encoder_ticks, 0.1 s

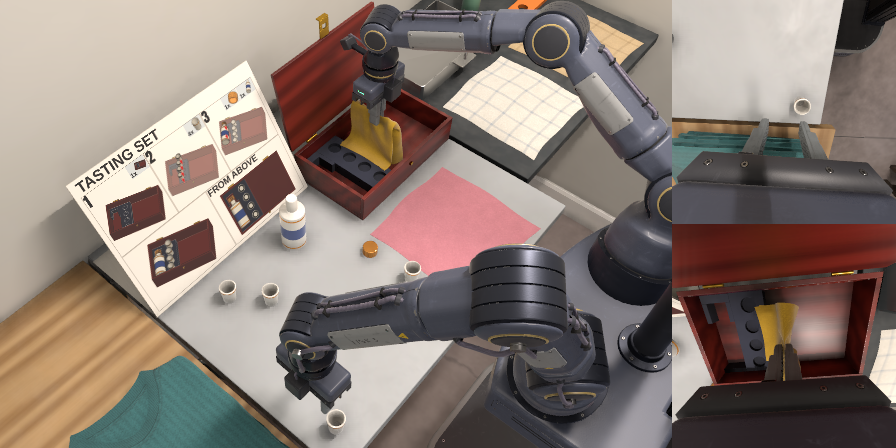R joints -12 61 -1 49 -19 75 17, 639 -109 119, 0 0 -100, -1 -100 0, 3. L joints 39 12 5 111 -24 48 -112, 336 434 107, 0 -1 -100, -100 4 0, 43. Torso joints 495. Base. Camera 23 764 1149, 39 -47 -80, -76 -64 1
1909,2740,2031,2603,1832,2906,2247,3,2489,2187,2101,3310,1780,2592,773,43,495,0,0,2048

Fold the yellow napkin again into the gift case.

1958,2731,2026,2646,1828,2855,2210,5,2489,2187,2101,3311,1780,2592,773,43,495,0,0,2048
